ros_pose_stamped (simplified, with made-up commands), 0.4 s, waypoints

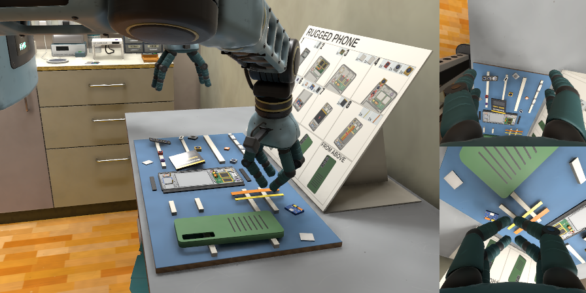R 524 -125 65, 11 15 -98, -71 70 3, 4, tips 19 -11 130, 19 9 129, -19 11 129, -19 -11 129. L 428 295 150, 0 0 -100, 98 18 0, 112, tips 19 66 131, 19 -66 131, -19 -66 131, -19 66 131. Base. Camera 263 -749 384, 23 90 -36, 97 -24 2
right_pose: {position: {x: 0.5244, y: -0.1250, z: 0.0651}, orientation: {x: -0.382, y: 0.919, z: 0.049, w: 0.083}}
right_gripper: {position: 0.0039}
right_thumb: {thumb_x: 0.0186, thumb_y: -0.0109, thumb_z: 0.1298}
right_index: {index_x: 0.0186, index_y: 0.0092, index_z: 0.1293}
right_middle: {middle_x: -0.0186, middle_y: 0.0109, middle_z: 0.1291}
right_ring: {ring_x: -0.0186, ring_y: -0.0105, ring_z: 0.1291}
left_pose: {position: {x: 0.4279, y: 0.2951, z: 0.1501}, orientation: {x: 0.641, y: 0.768, z: 0.001, w: 0.001}}
left_gripper: {position: 0.1117}
left_thumb: {thumb_x: 0.0186, thumb_y: 0.0661, thumb_z: 0.1310}
left_index: {index_x: 0.0186, index_y: -0.0662, index_z: 0.1310}
left_middle: {middle_x: -0.0186, middle_y: -0.0661, middle_z: 0.1310}
left_ring: {ring_x: -0.0186, ring_y: 0.0661, ring_z: 0.1310}
base: {forward: 0.0000, left: 0.0000, turn_left: 0.000}

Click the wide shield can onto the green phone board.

right_pose: {position: {x: 0.5469, y: -0.2246, z: 0.0567}, orientation: {x: -0.593, y: 0.800, z: 0.057, w: 0.071}}
right_gripper: {position: 0.0114}
right_thumb: {thumb_x: 0.0186, thumb_y: -0.0132, thumb_z: 0.1310}
right_index: {index_x: 0.0186, index_y: 0.0140, index_z: 0.1313}
right_middle: {middle_x: -0.0186, middle_y: 0.0135, middle_z: 0.1310}
right_ring: {ring_x: -0.0186, ring_y: -0.0137, ring_z: 0.1310}
left_pose: {position: {x: 0.4280, y: 0.2948, z: 0.1501}, orientation: {x: 0.641, y: 0.768, z: 0.001, w: 0.001}}
base: {forward: -0.0001, left: 0.0001, turn_left: 0.000}
